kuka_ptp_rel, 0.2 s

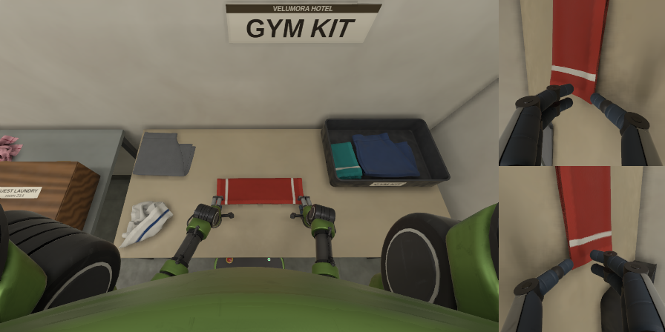R joints 13 -22 89 5 -63 -18, 373 -248 46, 70 7 -71, 72 0 70, 25, tips 0 -21 145, 12 20 146, -12 20 146. L joints -19 -21 88 2 -62 15, 374 140 46, 70 -7 -71, -72 0 -70, 25, tips 0 21 145, 12 -20 146, -12 -20 146. Torso joints 844. Base. Head 0 64. Camera 93 0 1028, 44 0 -90, 0 -100 0

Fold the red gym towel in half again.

R: PTP_REL {A1 1.23, A2 -1.58, A3 4.52, A4 -0.73, A5 -4.69, A6 -1.66}
R: GRIP(24.4)
L: PTP_REL {A1 0.44, A2 -3.03, A3 5.80, A4 0.29, A5 -3.64, A6 -0.64}
L: GRIP(24.3)
